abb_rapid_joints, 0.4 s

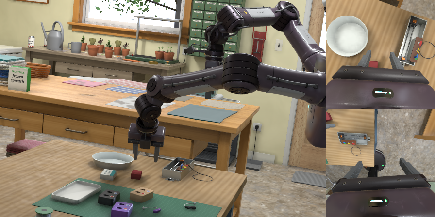R joints -38 146 54 103 -79 40 150, 470 -187 1148, 0 0 -100, 0 -100 0, 110. L joints 99 21 -118 65 -42 35 63, 634 50 950, 5 -50 -86, -100 -10 0, 55. Torso joints 749. Camera 332 1728 1420, 15 -97 -18, -98 -17 10
T_ROB_R: MoveAbsJ [-37.8,146.2,54.4,103.1,-78.8,39.6,149.7], vmax, fine, tool0;
T_ROB_R: g_MoveTo 110.0;
T_ROB_L: MoveAbsJ [98.6,21.4,-118.5,64.9,-41.9,34.6,62.8], vmax, fine, tool0;
T_ROB_L: g_MoveTo 55.2;
Set_torso [748.7];

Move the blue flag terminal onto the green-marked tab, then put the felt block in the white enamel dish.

T_ROB_L: MoveAbsJ [97.2,22.9,-120.8,59.7,-41.5,38.8,57.7], vmax, fine, tool0;
